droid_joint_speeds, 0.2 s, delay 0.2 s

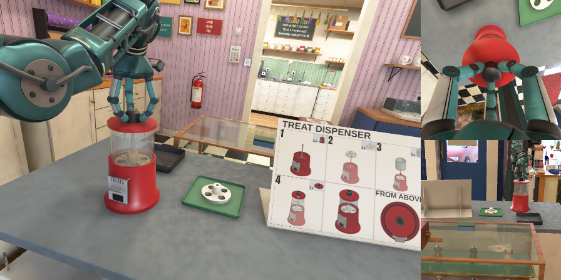R joints -2 50 75 27 -94 144, 646 66 248, 0 -1 -100, -67 -74 0, 30, tips 0 -23 152, 21 12 151, -20 12 151. Torso joints 777. Base. Camera 184 -288 410, 90 28 -35, 34 -93 12

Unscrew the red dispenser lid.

[0.04, 0.49, -1.10, 0.33, -0.58, -1.59, 0.90, 0.000, -0.025, 0.010, 0.030, 0.015, 0.015, -0.030, 0.015, 0.015, 0.000, 0.000, 0.000, 0.00]
